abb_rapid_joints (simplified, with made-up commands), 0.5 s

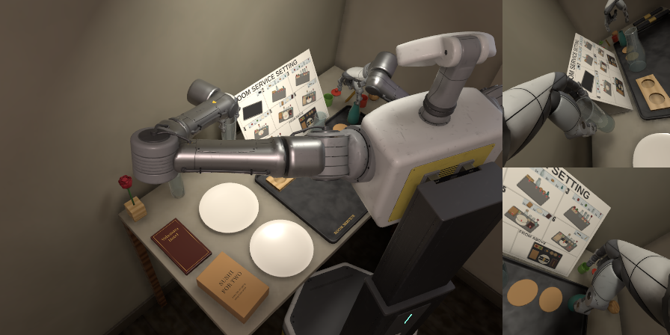R joints 23 25 -31 121 16 -91 34, 591 -150 176, 1 0 -100, 97 23 1, 54, tips 11 3 134, 17 99 136, 7 47 80, -11 44 71. L joints 47 93 -64 130 78 -34 8, 527 346 253, 0 1 -100, -70 71 0, 44, tips 14 -20 134, 25 -80 135, 6 -81 135, -11 -74 131. Torso joints 853. Base. Camera -460 616 1282, 59 -21 -78, -34 -94 0
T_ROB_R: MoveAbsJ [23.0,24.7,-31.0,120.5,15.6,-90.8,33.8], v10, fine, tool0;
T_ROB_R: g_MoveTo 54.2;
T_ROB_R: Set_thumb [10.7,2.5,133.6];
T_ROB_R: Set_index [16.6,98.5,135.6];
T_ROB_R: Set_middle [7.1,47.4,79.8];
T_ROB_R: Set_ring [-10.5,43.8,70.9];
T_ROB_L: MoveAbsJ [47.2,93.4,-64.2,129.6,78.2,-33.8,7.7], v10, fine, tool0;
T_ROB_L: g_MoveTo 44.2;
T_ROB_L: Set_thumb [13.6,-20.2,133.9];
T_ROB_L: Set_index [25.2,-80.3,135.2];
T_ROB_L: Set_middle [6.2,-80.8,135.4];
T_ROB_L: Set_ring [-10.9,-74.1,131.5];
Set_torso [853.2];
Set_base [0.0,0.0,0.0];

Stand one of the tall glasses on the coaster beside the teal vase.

T_ROB_R: MoveAbsJ [23.9,36.2,-25.4,104.6,41.5,-69.3,5.1], v300, fine, tool0;
T_ROB_R: g_MoveTo 54.7;
T_ROB_R: Set_thumb [11.4,2.4,133.7];
T_ROB_R: Set_index [16.6,98.7,135.6];
T_ROB_R: Set_middle [7.1,47.4,79.4];
T_ROB_R: Set_ring [-10.5,43.8,71.0];
T_ROB_L: MoveAbsJ [58.1,84.5,-62.4,136.1,71.0,-47.1,27.3], v300, fine, tool0;
T_ROB_L: g_MoveTo 29.6;
T_ROB_L: Set_thumb [14.7,-36.9,130.8];
T_ROB_L: Set_index [24.0,-70.0,133.3];
T_ROB_L: Set_middle [6.2,-73.0,133.7];
Set_base [0.0,0.1,0.0];
